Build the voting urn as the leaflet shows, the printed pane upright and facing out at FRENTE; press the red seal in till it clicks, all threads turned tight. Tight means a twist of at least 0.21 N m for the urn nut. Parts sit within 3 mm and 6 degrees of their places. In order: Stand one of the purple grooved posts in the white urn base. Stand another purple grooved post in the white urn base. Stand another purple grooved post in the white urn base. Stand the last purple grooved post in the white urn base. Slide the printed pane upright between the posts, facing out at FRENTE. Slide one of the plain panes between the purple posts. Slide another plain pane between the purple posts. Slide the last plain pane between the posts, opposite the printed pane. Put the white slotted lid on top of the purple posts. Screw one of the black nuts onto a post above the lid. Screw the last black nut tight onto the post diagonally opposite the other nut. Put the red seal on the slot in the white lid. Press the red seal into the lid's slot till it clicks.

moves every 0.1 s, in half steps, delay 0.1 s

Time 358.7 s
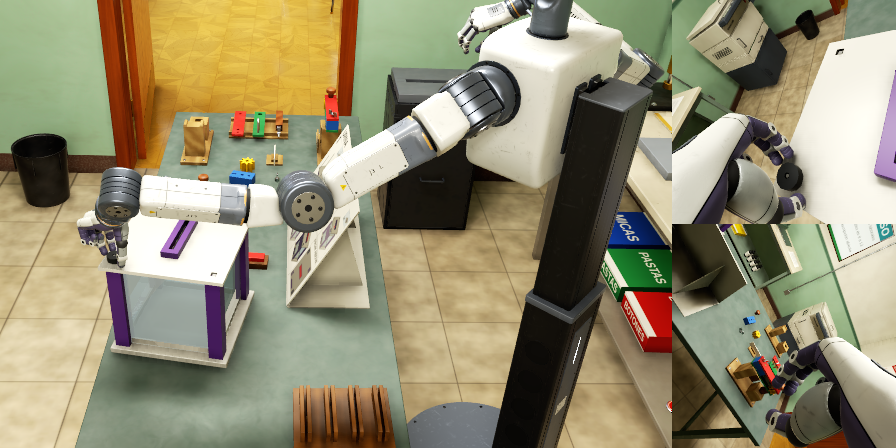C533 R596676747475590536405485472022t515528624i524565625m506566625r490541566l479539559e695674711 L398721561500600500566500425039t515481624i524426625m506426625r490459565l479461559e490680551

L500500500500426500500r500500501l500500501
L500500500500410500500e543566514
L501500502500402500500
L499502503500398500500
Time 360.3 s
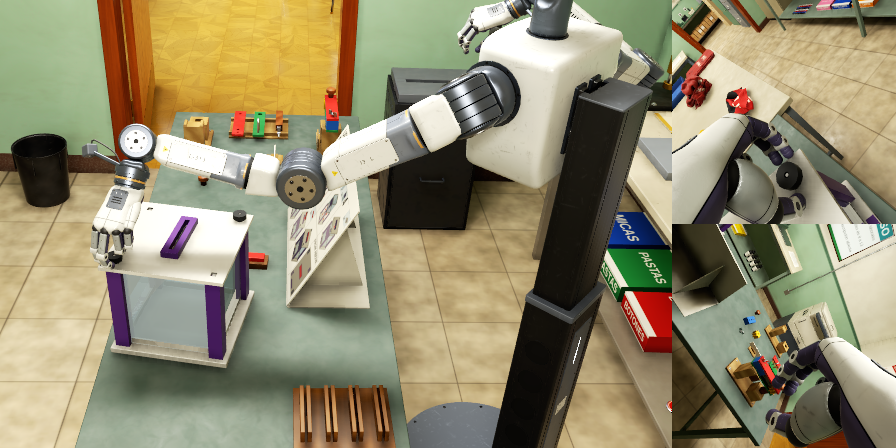C533 R596676747475590536405485472022t515528624i524565625m506566625r490541566l479539559e695674712 L398721561500600500530500595039t515481624i524426625m506426625r490459566l479461560e489684578

hold
Lt500494500i500505500m500506500
Lt500496499i500502500m500502499
Lt501481496i499508499m500509498r500500498l500500498
Lt500496500i500504500m500505500r500501500l500501500
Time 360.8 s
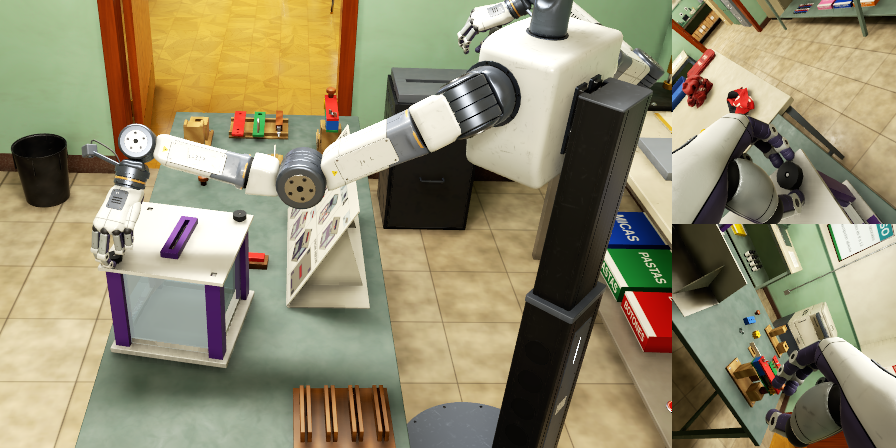C533 R596676747475590536405485472022t515528624i524565625m506566625r490541566l479539559e695674711 L398721561500600500530500595033t515477624i524429625m506429625r490459566l479461560e489684578

Lm500503501
Lt500500501i500500501r500500501
Lt502480494i499508498m500508497r500499498l501499498
Lt504464484i497517494m499516492r500500497
Lt505459479i497520492m499519490r500500497l501499497
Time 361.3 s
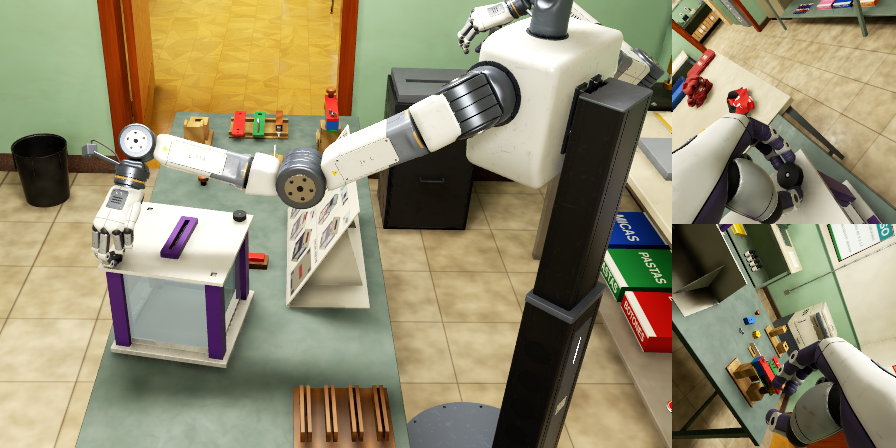C533 R596676747475590536405485472022t515528624i524565625m506566625r490541566l479539559e695674711 L398721561500600500530500595023t516472624i524434625m506434625r490460566l479461559e489684578

Lr500500497l501500497
Lt505460479i498521492m500521490r500500497
Lr500500497l500500498
Lt504460479r500500497l500500498
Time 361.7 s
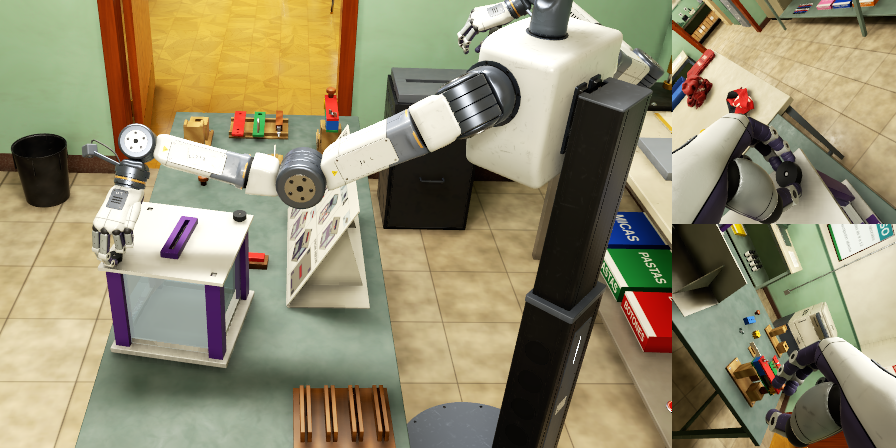C533 R596676747475590535405485472022t515528624i524565625m506566625r490541566l479539559e695674711 L398721561500600500530500595020t516469623i524435624m506434624r490460562l479461555e489684579

Lt503463481i496518493m499520491l500500498
L499500498500502500500t502466484i496516495m498518493r500499497l500499498
L499500498500516500500t502469486i497515495m498516493l500499498
L499500498500534500500t502471488i498514496m498515494
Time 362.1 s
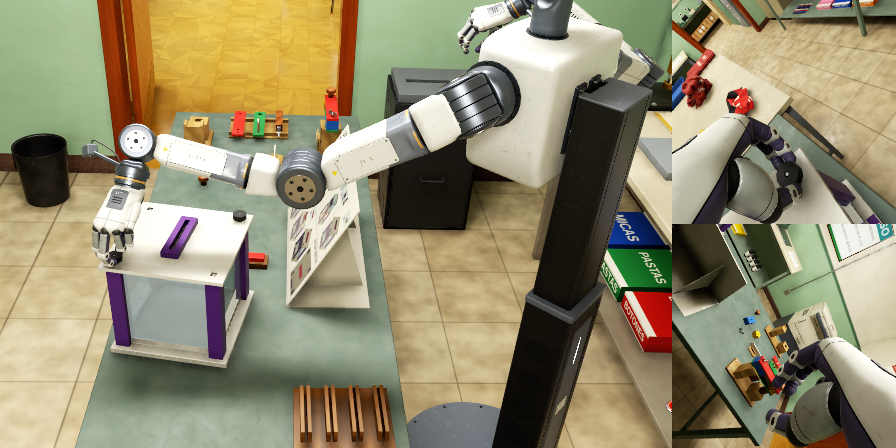C533 R596676747475590536405485472022t515528624i524565625m506566625r490541566l479539559e695674711 L398721561500600500531500595020t516470624i524435625m507434625r491460558l479460553e489684578

L499500498500558500500t501473489i498513496r499499499l500499499
L499502498500578500500t501474490i497512496m500513495l500499499
L499502498501596502500t500476491r499499499
L499502498503604501500t499476491i498511496m500512495r500499499
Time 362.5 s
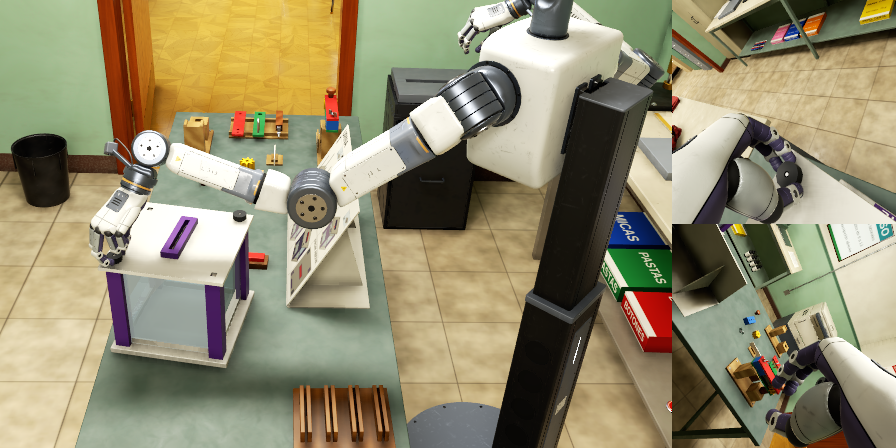C533 R596676747475590535405485472022t515528624i524565625m506566625r490541566l479539559e695674712 L398721561500600500566500575020t518470624i523435625m506435625r490459557l478459551e494692573

L499500498503602501500t499474490i499512496r500498499
L497500499500592500500t498471489i499514496m500513495
L498500501501572502500t498468486i498516495m500514494
L498500501501552502500t497467485
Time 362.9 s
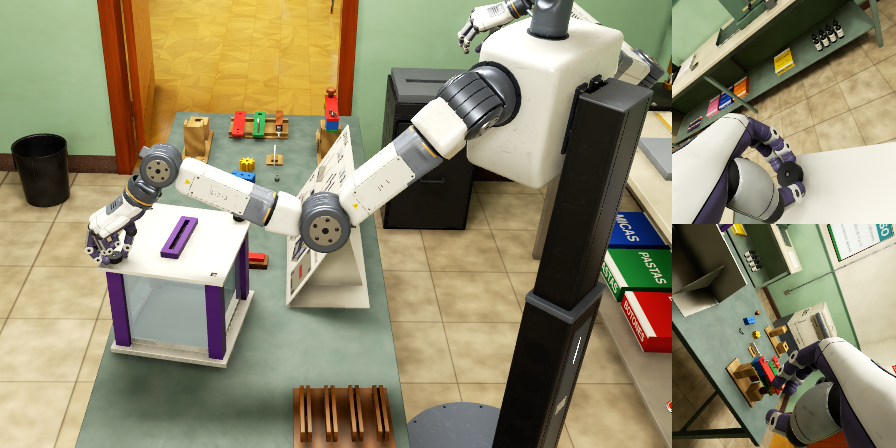C533 R596676747475590536405485472022t515528624i524565625m506566625r490541566l479539559e695675711 L398721561500600500598500522020t520470624i524435625m506436624r490457556l478458551e500698562

L498500501501530502500t496468486
Lt495469487i498515495m500512495
Lt494470487
Lt494471488i498514495
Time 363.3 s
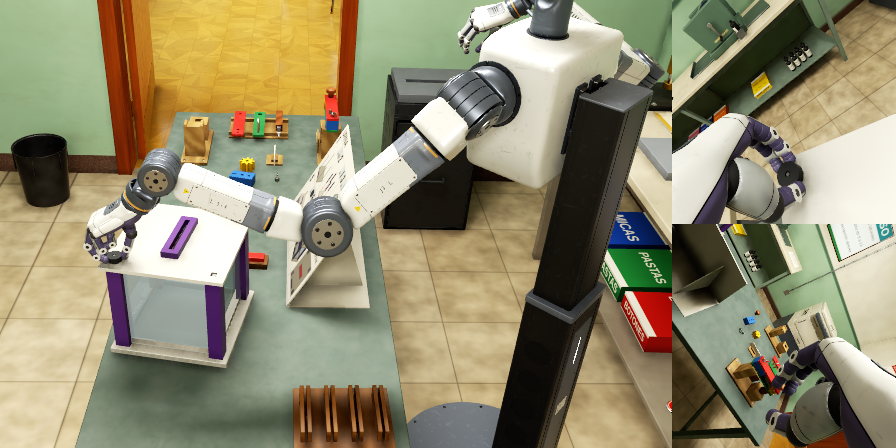C533 R596676747475590536405485472022t515528624i524565625m506566625r490541566l479539559e695675711 L398721561500600500600500505019t520470624i523435625m505437624r490457556l478458551e501698557

Lt493472488m500511495
L498500501500508500500t492473489i499513496m500510496
L498500501500522500500
L498500501500542500500t492473489
L498500501500558500500
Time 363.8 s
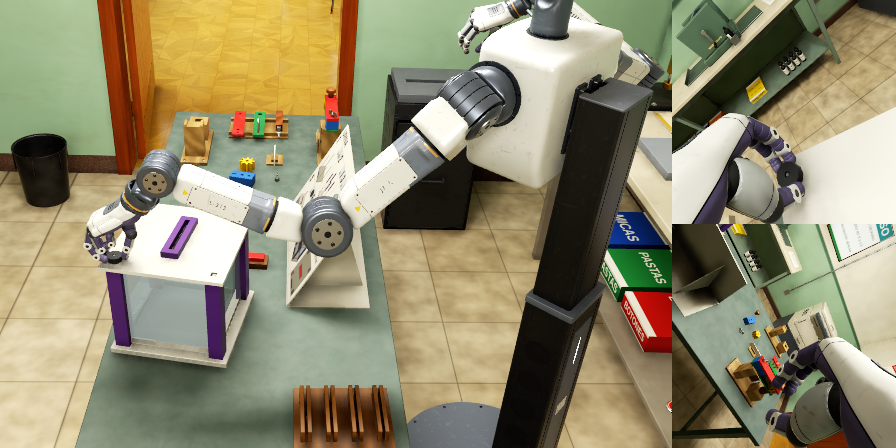C533 R596676747475590536405485472022t515528624i524565625m506566625r490541566l479539559e695674711 L398721561500600500600500496019t519470624i524435625m505436625r490457556l478458551e501697556

L498500501500562500500t491474489i498512496
L498500501503552501500t491475490
L498500501503536501500t490475490m501510496
L498500501500520500500t490474489
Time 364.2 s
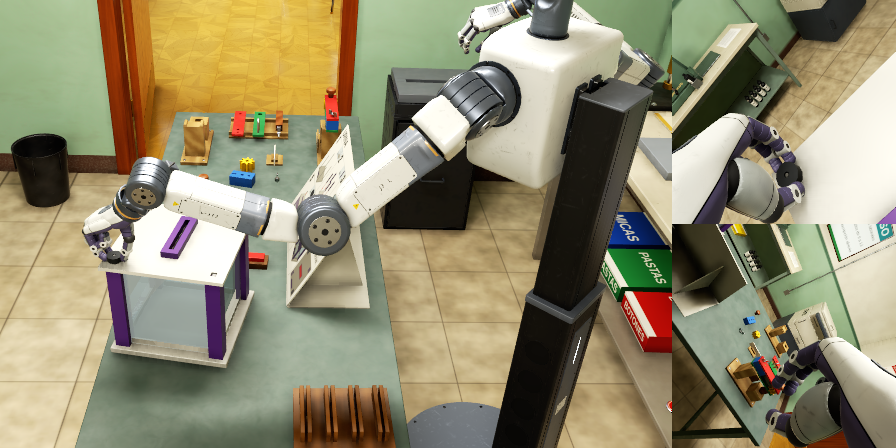C533 R596676747475590536405485472022t515528624i524565625m506566625r490541566l479539559e695674711 L398721561500600500594500465019t519470624i523435625m505436625r490457556l478458551e499693552

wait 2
Lt495480493i499510497m500508497
Lt497493498i500503499m500503499
Lt500501500i500499500m500499500
Lt499503500i500497500m500497500
